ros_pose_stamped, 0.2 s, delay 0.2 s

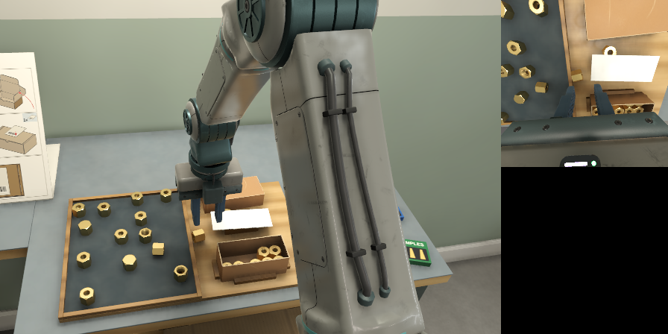R 535 49 883, 0 0 -100, 1 -100 0, 31. Base. Camera -36 171 1509, 72 -25 -65, -25 -96 9
pose: {position: {x: 0.5351, y: 0.0490, z: 0.8831}, orientation: {x: 1.000, y: 0.007, z: 0.001, w: 0.000}}
gripper: {position: 0.0312}
base: {forward: 0.0000, left: 0.0000, turn_left: 0.000}

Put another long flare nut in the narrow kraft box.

pose: {position: {x: 0.5897, y: 0.1403, z: 0.8734}, orientation: {x: 1.000, y: 0.026, z: 0.000, w: 0.001}}
base: {forward: 0.0001, left: 0.0000, turn_left: 0.000}
